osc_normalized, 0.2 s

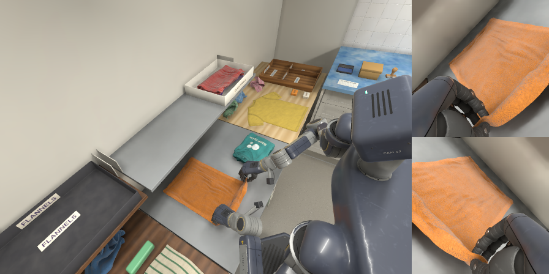R 376 -118 76, 8 2 -100, 96 25 9, 1, tips 16 43 123, 20 59 125, 4 58 125, -13 54 122, -28 56 109. L 377 114 77, 8 -2 -100, -96 26 -9, 2, tips 16 -42 122, 21 -60 125, 4 -59 124, -13 -56 122, -28 -58 110. Base. Camera 186 433 978, 43 -56 -71, -84 -54 -8

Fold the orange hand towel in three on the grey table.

[0.114, -0.002, 0.083, 0.000, 0.000, 0.000, 1.00, 0.000, 0.000, 0.000, 0.003, -0.007, -0.004, 0.000, 0.000, 0.000, 0.000, 0.000, 0.000, 0.000, 0.000, 0.000, 0.116, 0.007, 0.082, 0.000, 0.000, 0.000, 1.00, 0.000, 0.000, 0.000, 0.000, 0.000, 0.000, 0.000, 0.000, 0.000, 0.000, 0.000, 0.000, 0.000, 0.000, 0.000, 0.000, 0.000, 0.000]
